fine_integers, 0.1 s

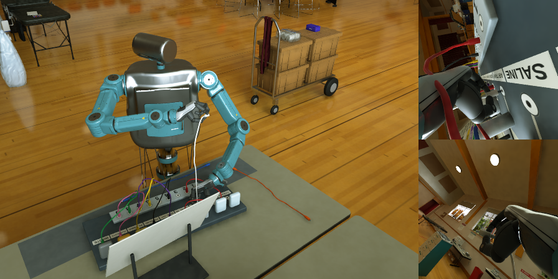R 436 185 486, 15 89 -44, 8 43 90, 1, tips 17 34 107, 19 56 108, 7 45 63. L 531 117 57, 79 -28 -54, 33 94 0, 1, tips 16 -34 106, 19 -55 108, 7 -45 63. Base. Camera 1822 -25 1244, -84 13 -53, 15 99 0
43582,18456,48568,2214,25807,16142,103,1737,3409,10655,1870,5569,10756,668,4456,6261,53117,11712,5654,3553,21212,-1993,94,1617,-3439,10614,1856,-5539,10840,679,-4526,6299,0,0,0

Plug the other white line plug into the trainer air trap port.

43701,18531,48366,2217,25816,16130,14,1913,4814,9951,2181,4171,9772,666,4459,6253,52887,12073,5149,3577,21242,-1958,10,1902,-4912,9835,2150,-4112,9961,680,-4535,6301,1,1,1
